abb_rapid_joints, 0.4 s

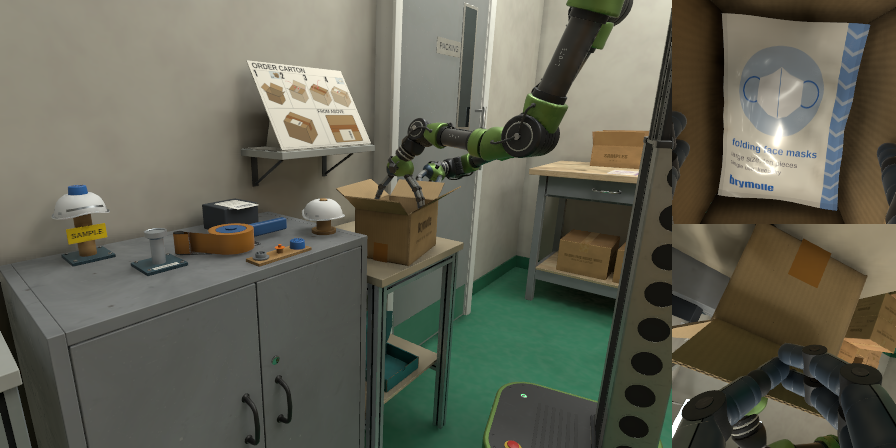R joints 24 20 48 94 -79 119, 573 -195 180, 3 91 -40, -87 -18 -46, 0, tips 0 -5 145, 12 4 146, -12 4 146. L joints -24 14 83 -20 -62 -155, 579 45 167, -1 8 -100, 100 -3 -1, 126, tips 0 81 142, 12 -80 143, -12 -80 143. Torso joints 784. Base. Camera 92 1275 436, 49 -83 -25, -86 -51 -1
T_ROB_R: MoveAbsJ [24.2,19.8,47.6,93.7,-79.3,119.1], vmax, fine, tool0;
T_ROB_R: g_MoveTo 0.0;
T_ROB_R: Set_thumb [0.0,-4.7,144.9];
T_ROB_R: Set_index [11.5,4.4,146.0];
T_ROB_R: Set_middle [-11.5,4.4,146.3];
T_ROB_L: MoveAbsJ [-24.1,13.5,82.8,-20.0,-61.7,-155.3], vmax, fine, tool0;
T_ROB_L: g_MoveTo 126.1;
T_ROB_L: Set_thumb [0.0,81.4,142.3];
T_ROB_L: Set_index [11.5,-79.9,143.4];
T_ROB_L: Set_middle [-11.5,-79.8,143.2];
Set_torso [784.4];
Set_base [0.0,0.0,0.0];

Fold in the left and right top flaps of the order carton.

T_ROB_R: MoveAbsJ [24.2,19.7,47.7,93.7,-79.3,119.2], vmax, fine, tool0;
T_ROB_R: Set_thumb [0.0,-2.5,144.3];
T_ROB_R: Set_index [11.5,3.1,145.9];
T_ROB_R: Set_middle [-11.5,3.2,145.9];
T_ROB_L: MoveAbsJ [-24.1,13.8,86.5,-19.4,-65.6,-156.7], vmax, fine, tool0;
T_ROB_L: Set_thumb [0.0,86.3,139.2];
T_ROB_L: Set_index [11.5,-85.3,140.6];
T_ROB_L: Set_middle [-11.5,-85.0,140.1];
Set_base [0.1,0.1,0.0];
